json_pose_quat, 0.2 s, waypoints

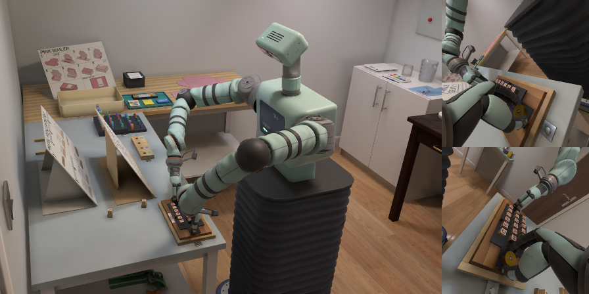R 422 -94 44, 0 0 -100, 33 94 0, 24, tips 13 19 104, 20 55 106, 6 54 105. L 420 107 44, 0 0 -100, 35 94 0, 19, tips 13 -24 104, 20 -55 105, 5 -56 105. Base. Camera 849 1286 970, -36 -82 -44, -93 37 5
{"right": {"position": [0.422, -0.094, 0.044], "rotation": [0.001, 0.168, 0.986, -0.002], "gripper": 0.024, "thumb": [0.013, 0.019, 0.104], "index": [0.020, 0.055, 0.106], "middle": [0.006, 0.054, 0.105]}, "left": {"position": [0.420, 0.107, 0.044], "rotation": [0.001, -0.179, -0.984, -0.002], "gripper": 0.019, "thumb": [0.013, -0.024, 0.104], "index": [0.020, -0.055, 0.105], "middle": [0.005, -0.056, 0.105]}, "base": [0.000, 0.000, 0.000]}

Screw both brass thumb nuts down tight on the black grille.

{"right": {"position": [0.420, -0.096, 0.043], "rotation": [0.001, 0.249, 0.968, -0.002], "gripper": 0.001, "thumb": [0.015, 0.038, 0.100], "index": [0.018, 0.045, 0.103], "middle": [0.005, 0.046, 0.102]}, "left": {"position": [0.421, 0.109, 0.043], "rotation": [0.002, -0.260, -0.966, -0.002], "gripper": 0.002, "thumb": [0.016, -0.052, 0.092], "index": [0.018, -0.040, 0.100], "middle": [0.004, -0.042, 0.099]}}
